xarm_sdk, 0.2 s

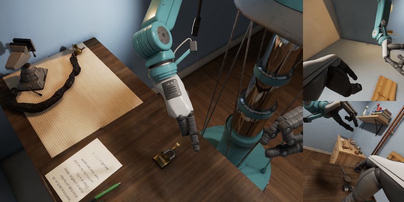R 462 35 295, -15 31 -94, 52 84 19, 72, tips 15 -12 123, 16 105 124, 6 44 74. L 448 197 423, 86 -33 -38, -15 55 -82, 5, tips 15 -32 125, 15 -61 125, 6 -44 74. Camera 743 241 808, -40 -50 -77, -78 63 0
right.set_servo_cartesian([461.6, 35.1, 295.5, 168.6, -16.8, 151.7])
right.set_gripper_position(636)
right.move_thumb(15.1, -12.3, 123.0)
right.move_index(15.6, 105.5, 123.8)
right.move_middle(6.1, 43.6, 74.1)
left.set_servo_cartesian([448.5, 197.3, 423.3, -115.0, 25.2, -122.1])
left.set_gripper_position(42)
left.move_thumb(15.0, -32.4, 124.6)
left.move_index(15.4, -60.8, 125.4)
left.move_middle(6.3, -43.6, 74.1)

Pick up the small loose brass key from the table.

right.set_servo_cartesian([461.6, 34.9, 295.1, 168.5, -16.7, 151.5])
right.move_thumb(15.0, -12.0, 123.1)
right.move_index(15.8, 105.6, 124.2)
right.move_middle(6.1, 43.6, 74.0)
left.set_servo_cartesian([449.1, 196.8, 423.6, -115.0, 25.2, -122.1])
left.set_gripper_position(46)
left.move_thumb(15.7, -32.7, 124.9)
left.move_index(15.0, -61.3, 125.6)
left.move_middle(6.3, -43.5, 74.1)
